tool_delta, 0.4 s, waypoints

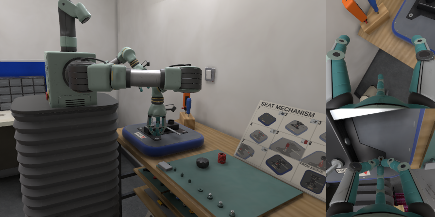R -20 390 1081, 0 100 0, -10 0 -100, 5, tips 0 -12 146, 9 5 145, -9 5 145. L -84 213 1503, 59 81 -4, -4 -1 -100, 142, tips 0 82 147, 71 -41 147, -71 -41 147. Base. Camera 479, 1 24 97, 100 -3 0

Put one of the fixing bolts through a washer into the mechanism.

R501501500501500500495t500507496i491495495m509494494 L500500500500500500500 B500500500
